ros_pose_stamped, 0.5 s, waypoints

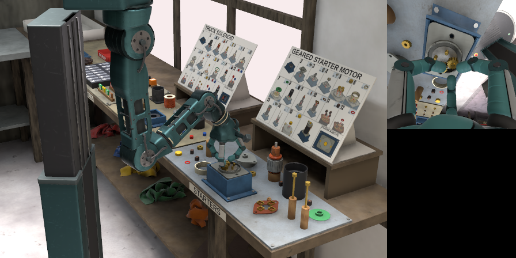R 337 209 95, 1 5 -100, -94 -35 -3, 22, tips 0 -20 136, 16 9 136, -17 10 136. Base. Camera 340 -1473 951, -6 91 -40, 100 6 0
pose: {position: {x: 0.3372, y: 0.2093, z: 0.0952}, orientation: {x: -0.822, y: 0.569, z: 0.008, w: 0.024}}
gripper: {position: 0.0218}
thumb: {thumb_x: 0.0000, thumb_y: -0.0195, thumb_z: 0.1359}
index: {index_x: 0.0163, index_y: 0.0094, index_z: 0.1355}
middle: {middle_x: -0.0167, middle_y: 0.0096, middle_z: 0.1361}
base: {forward: 0.0000, left: 0.0000, turn_left: 0.000}

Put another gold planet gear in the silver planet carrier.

pose: {position: {x: 0.2856, y: 0.3712, z: 0.0913}, orientation: {x: -0.843, y: 0.538, z: 0.006, w: 0.010}}
gripper: {position: 0.0238}
thumb: {thumb_x: 0.0000, thumb_y: -0.0206, thumb_z: 0.1368}
index: {index_x: 0.0171, index_y: 0.0103, index_z: 0.1365}
middle: {middle_x: -0.0173, middle_y: 0.0103, middle_z: 0.1362}
base: {forward: 0.0001, left: 0.0000, turn_left: 0.000}
